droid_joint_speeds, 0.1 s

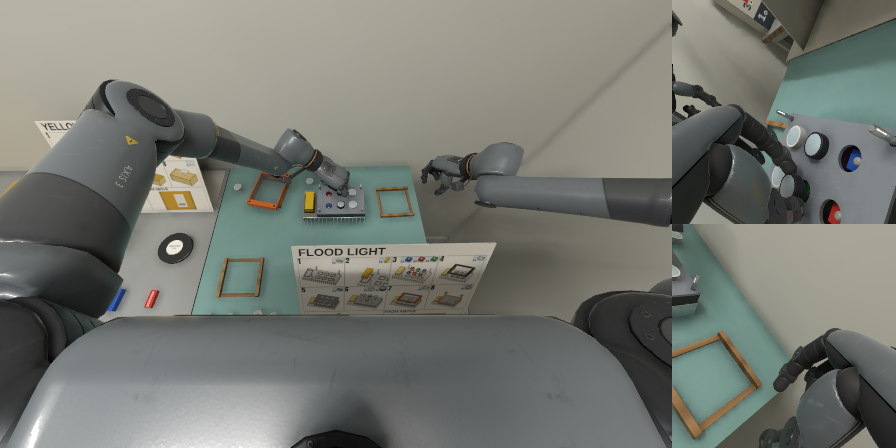R joints 60 86 -98 111 40 -18 51, 553 -303 127, 1 -1 -100, 91 41 0, 22, tips 17 20 123, 26 73 125, 6 44 75, -13 40 66. L joints 84 30 -130 68 19 39 28, 569 -14 77, 24 -25 -94, 49 87 -11, 10, tips 16 -28 123, 25 -64 124, 6 -45 64, -14 -42 56. Torso joints 752. Base. Head 0 62. Camera 115 0 688, 47 0 -88, 0 -100 0

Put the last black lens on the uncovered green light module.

[0.00, 0.00, 0.00, 0.00, 0.00, 0.00, 0.00, 0.77, 0.000, 0.000, 0.000, 0.000, 0.000, 0.000, 0.000, 0.000, 0.000, 0.000, 0.000, 0.000, -0.02, 0.00, 0.02, -0.01, -0.01, -0.03, -0.04, 1.00, 0.000, 0.000, 0.000, 0.000, 0.000, 0.000, 0.000, 0.000, 0.000, 0.000, 0.000, 0.000, 0.000, 0.000, 0.000, 0.00, 0.00, 0.00]
